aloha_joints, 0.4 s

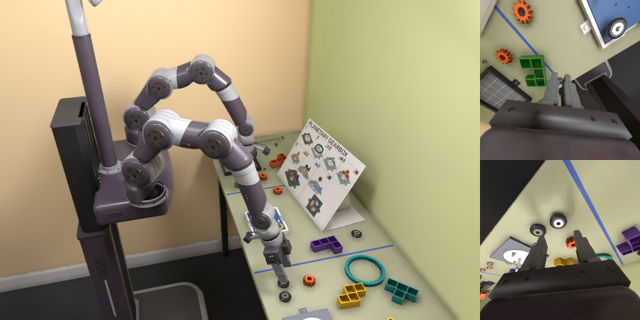R joints 29 32 49 79 1 1 -1, 453 -409 65, 29 -16 -94, 49 87 0, 53. L joints -16 38 20 95 -1 27 149, 450 82 121, -1 1 -100, -74 -68 0, 12. Torso joints 770. Base. Camera 122 -1259 1040, 19 83 -52, 97 -23 -2
[-0.273, 0.671, 0.352, 1.651, -0.022, 0.479, 2.607, 0.13, 0.511, 0.563, 0.847, 1.377, 0.015, 0.015, -0.012, 0.57, 0.770, 0.000, 0.000, 0.000]

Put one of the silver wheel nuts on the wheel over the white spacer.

[-0.494, 0.766, 0.306, 1.512, -0.007, 0.561, 2.825, 0.00, 0.510, 0.565, 0.843, 1.378, 0.003, 0.013, 0.001, 0.57, 0.770, 0.000, 0.000, 0.000]
